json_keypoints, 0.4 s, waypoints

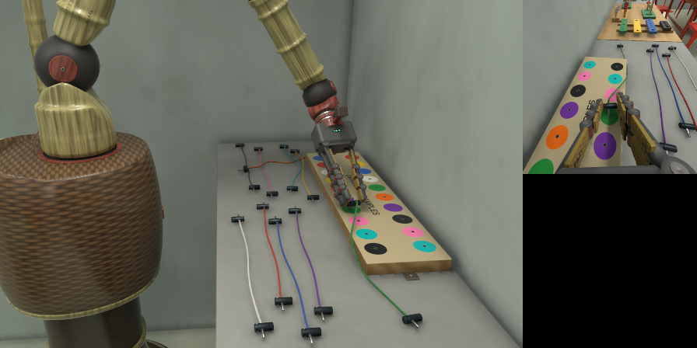R 577 -298 66, -9 -76 -64, -99 12 0, 28. Base. Camera 56 -1056 475, 35 86 -37, 93 -37 0
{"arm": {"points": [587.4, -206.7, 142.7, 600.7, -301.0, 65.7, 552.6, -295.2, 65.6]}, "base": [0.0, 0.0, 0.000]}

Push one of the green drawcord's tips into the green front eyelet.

{"arm": {"points": [586.6, -208.6, 136.8, 599.0, -302.7, 59.7, 552.8, -297.2, 59.6]}, "base": [0.1, 0.5, 0.000]}
